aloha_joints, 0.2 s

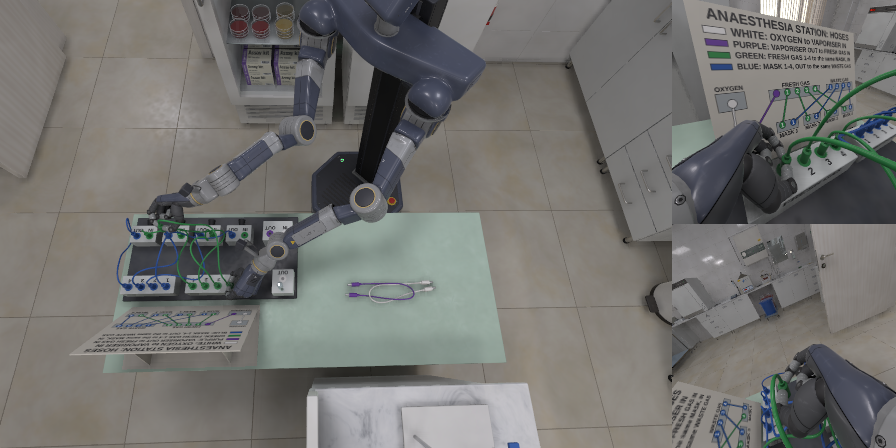R joints -28 75 39 37 -78 -51 112, 820 -111 1022, 82 21 -54, 25 -97 0, 3, tips 18 33 107, 19 57 109, 7 45 62, -10 43 56, -22 41 51. L joints 7 76 -108 30 52 -19 110, 802 79 813, 41 -55 -72, -83 -56 -4, 3, tips 20 -34 106, 19 -58 108, 6 -45 63, -10 -43 56, -22 -42 51. Torso joints 511. Base. Camera 758 450 1963, -29 -22 -93, -68 73 4
[0.129, 1.319, -1.894, 0.523, 0.902, -0.323, 1.924, 0.03, 0.020, -0.034, 0.106, 0.019, -0.058, 0.108, 0.006, -0.045, 0.063, -0.010, -0.043, 0.056, -0.022, -0.042, 0.051, -0.495, 1.302, 0.676, 0.638, -1.364, -0.882, 1.963, 0.03, 0.018, 0.033, 0.107, 0.019, 0.057, 0.109, 0.007, 0.045, 0.062, -0.010, 0.043, 0.056, -0.022, 0.041, 0.051, 0.511, 0.000, 0.000, 0.000]

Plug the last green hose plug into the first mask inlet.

[0.110, 1.296, -1.892, 0.488, 0.913, -0.309, 1.906, 0.00, 0.021, -0.052, 0.096, 0.022, -0.041, 0.097, 0.006, -0.045, 0.063, -0.010, -0.043, 0.056, -0.021, -0.041, 0.051, -0.490, 1.306, 0.674, 0.626, -1.366, -0.881, 1.969, 0.00, 0.019, 0.049, 0.099, 0.023, 0.038, 0.095, 0.007, 0.045, 0.062, -0.010, 0.043, 0.055, -0.021, 0.041, 0.051, 0.510, 0.000, 0.000, -0.001]
